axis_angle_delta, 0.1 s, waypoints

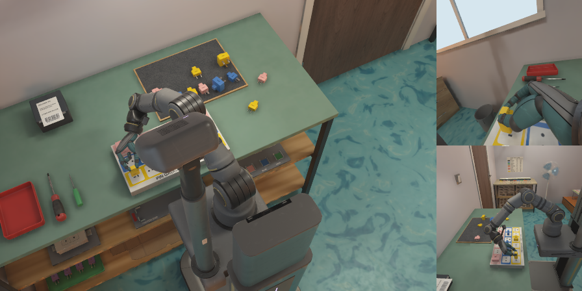R 338 240 94, -84 0 -54, 1 100 -1, 3, tips 13 27 104, 13 51 105, 5 34 54. Base. Camera -455 269 1415, 48 -21 -85, -44 -90 -3

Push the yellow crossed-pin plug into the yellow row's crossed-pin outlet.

position: 0.0 0.0 -0.8; rotation: -0.52 -0.46 -0.72 0.4; gripper: 0.0; thumb: 0.4 2.9 -1.5; index: 0.6 -2.8 -1.6; middle: 0.0 0.0 0.0
base: 0.1 -0.1 0.0
